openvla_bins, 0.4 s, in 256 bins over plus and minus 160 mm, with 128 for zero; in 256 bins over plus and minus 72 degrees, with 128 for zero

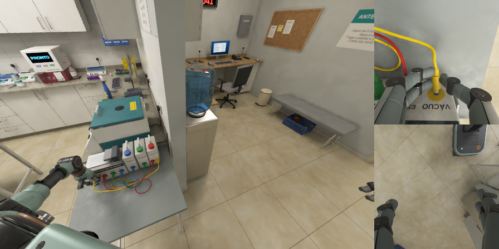R 560 194 318, 0 77 64, -97 -17 20, 126, tips 0 -75 146, 12 74 147, -12 74 147. L -578 364 772, -1 73 68, -95 20 -23, 6, tips 0 12 143, 12 -10 145, -12 -12 145. Base. Head 15 40. Camera 1655, 0 -77 -64

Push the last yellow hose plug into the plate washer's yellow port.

128 128 128 128 128 128 255 128 128 128 128 128 128 128 128 128 125 122 135 128 128 128 0 128 128 128 128 128 128 128 128 128 128 128 128 128 128
